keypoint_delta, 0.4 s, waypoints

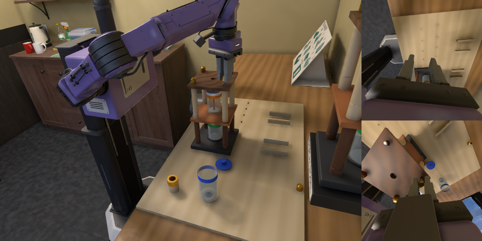R 111 306 732, 0 100 0, 61 0 -79, 17. L 174 363 1056, 0 100 0, 79 0 -61, 38. Base. Camera 627, -6 53 85, 99 10 0

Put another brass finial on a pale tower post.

R501501499511500487491500514 L500500500500500500500500500 B500500500
